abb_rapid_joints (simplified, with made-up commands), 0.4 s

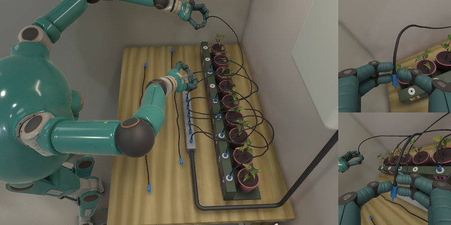R joints 135 70 -114 119 17 -32 -128, 621 -63 221, 77 50 -39, 21 -78 -59, 5, tips 0 -12 129, 12 10 130, -12 11 131. L joints 118 64 -96 69 84 -19 88, 820 221 240, 85 -31 -43, -49 -76 -42, 5, tips 0 12 129, 12 -10 130, -12 -11 131. Torso joints 401. Base. Camera 262 -801 1009, 21 58 -78, 94 -34 -1
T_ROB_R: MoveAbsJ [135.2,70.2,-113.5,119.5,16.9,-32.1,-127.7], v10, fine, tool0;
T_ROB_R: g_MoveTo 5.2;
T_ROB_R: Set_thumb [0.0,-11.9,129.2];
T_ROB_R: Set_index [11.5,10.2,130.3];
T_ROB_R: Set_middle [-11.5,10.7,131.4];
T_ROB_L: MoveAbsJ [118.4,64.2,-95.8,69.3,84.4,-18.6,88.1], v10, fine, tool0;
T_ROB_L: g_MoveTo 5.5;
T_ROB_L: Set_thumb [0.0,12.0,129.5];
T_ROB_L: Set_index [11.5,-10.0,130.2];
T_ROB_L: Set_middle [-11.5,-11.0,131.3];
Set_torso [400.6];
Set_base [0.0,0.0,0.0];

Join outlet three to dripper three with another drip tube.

T_ROB_R: MoveAbsJ [138.0,47.0,-117.3,115.4,30.3,-64.5,-127.5], v300, fine, tool0;
T_ROB_R: g_MoveTo 0.0;
T_ROB_R: Set_thumb [0.0,-7.7,126.6];
T_ROB_R: Set_index [11.5,6.9,128.4];
T_ROB_R: Set_middle [-11.5,4.9,128.4];
T_ROB_L: MoveAbsJ [105.9,63.1,-87.9,67.6,73.5,-4.4,99.1], v150, fine, tool0;
T_ROB_L: g_MoveTo 0.0;
T_ROB_L: Set_thumb [0.0,9.8,128.2];
T_ROB_L: Set_index [11.5,-7.9,129.1];
T_ROB_L: Set_middle [-11.5,-7.0,129.3];
